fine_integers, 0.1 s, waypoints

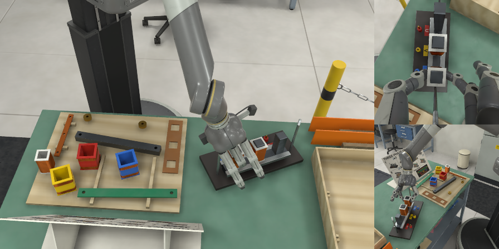R 705 -131 901, 16 33 -93, 91 -41 1, 33, tips 0 -30 175, 30 95 177, 0 27 177, -30 94 176. Base. Camera 1080 -723 1795, -46 48 -75, 72 70 1
70547,-13097,90057,-24453,-15755,-4652,3286,0,-2960,17521,3034,9466,17654,0,2656,17742,-3034,9396,17599,0,0,0

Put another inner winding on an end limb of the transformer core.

70591,-13122,89646,-24484,-15762,-4676,1849,0,-29,16338,3034,9430,17669,0,-1651,15545,-3034,9402,17593,4,0,1
